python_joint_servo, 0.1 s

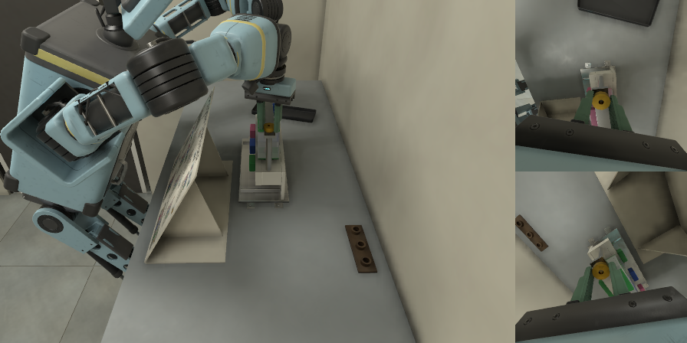R joints 153 27 -112 98 -60 84 -8, 488 -123 245, 0 -1 -100, -94 34 0, 28. L joints 145 39 -101 102 112 -92 132, 488 180 240, 0 0 -100, 95 -33 0, 28. Torso joints 394. Base. Camera 459 -901 690, 0 80 -60, 100 0 0
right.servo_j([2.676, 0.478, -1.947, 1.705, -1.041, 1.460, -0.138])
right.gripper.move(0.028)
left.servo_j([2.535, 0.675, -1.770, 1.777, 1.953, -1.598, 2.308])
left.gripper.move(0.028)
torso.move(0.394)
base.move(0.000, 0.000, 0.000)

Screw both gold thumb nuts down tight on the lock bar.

right.servo_j([2.734, 0.454, -2.027, 1.706, -0.991, 1.403, 0.303])
right.gripper.move(0.019)
left.servo_j([2.489, 0.683, -1.711, 1.774, 1.925, -1.635, 1.873])
left.gripper.move(0.019)
